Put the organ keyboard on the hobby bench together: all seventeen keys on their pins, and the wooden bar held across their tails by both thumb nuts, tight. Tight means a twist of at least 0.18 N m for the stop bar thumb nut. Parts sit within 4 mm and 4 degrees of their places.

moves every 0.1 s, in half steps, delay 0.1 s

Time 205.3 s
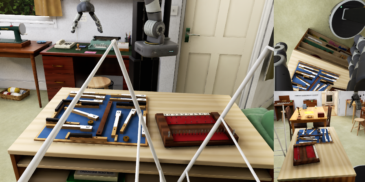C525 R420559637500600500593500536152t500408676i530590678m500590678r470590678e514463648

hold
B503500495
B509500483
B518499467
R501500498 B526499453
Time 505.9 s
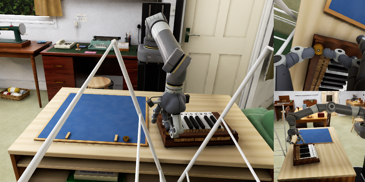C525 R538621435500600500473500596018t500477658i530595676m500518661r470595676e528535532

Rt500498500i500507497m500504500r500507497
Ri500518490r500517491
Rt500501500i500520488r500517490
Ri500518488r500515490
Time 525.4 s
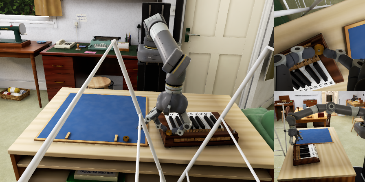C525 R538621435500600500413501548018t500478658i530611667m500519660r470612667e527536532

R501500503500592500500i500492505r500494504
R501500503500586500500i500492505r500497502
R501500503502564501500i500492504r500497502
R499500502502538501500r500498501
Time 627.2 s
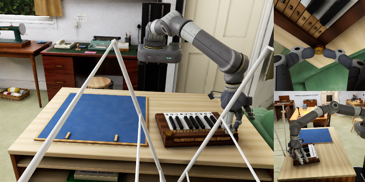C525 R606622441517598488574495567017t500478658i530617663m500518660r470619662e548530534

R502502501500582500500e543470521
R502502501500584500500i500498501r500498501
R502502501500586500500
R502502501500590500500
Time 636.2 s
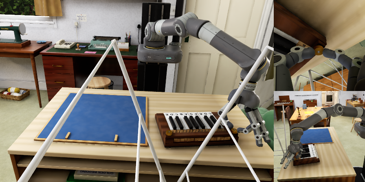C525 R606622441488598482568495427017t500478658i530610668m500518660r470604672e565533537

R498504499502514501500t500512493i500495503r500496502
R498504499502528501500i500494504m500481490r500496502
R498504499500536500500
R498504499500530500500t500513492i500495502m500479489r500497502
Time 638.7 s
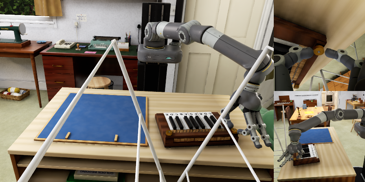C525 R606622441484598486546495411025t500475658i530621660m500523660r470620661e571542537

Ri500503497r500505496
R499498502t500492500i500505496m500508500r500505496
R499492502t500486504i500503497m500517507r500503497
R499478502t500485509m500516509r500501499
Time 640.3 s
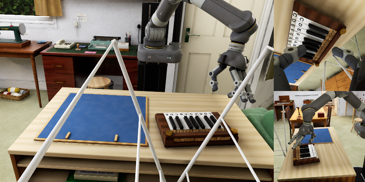C525 R596590467484598485546494411060t500457667i530619662m500540669r470625657e551494554

Ri500503497
hold
hold
hold
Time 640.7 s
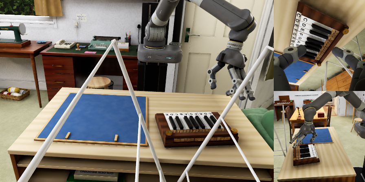C525 R595589469484598486546495411060t500457667i530624658m500540669r470625657e551493555

hold
hold
hold
hold
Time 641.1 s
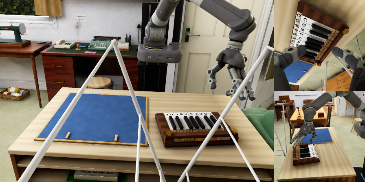C525 R595589469484598486546495411060t500457667i530625657m500540669r470625657e551493555

hold
hold
hold
hold
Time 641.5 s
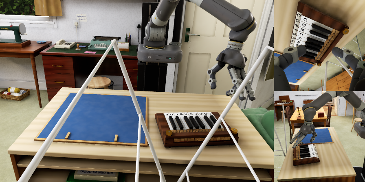C525 R595589469484598486546495411060t500457667i530625657m500540669r470625657e551493555

done
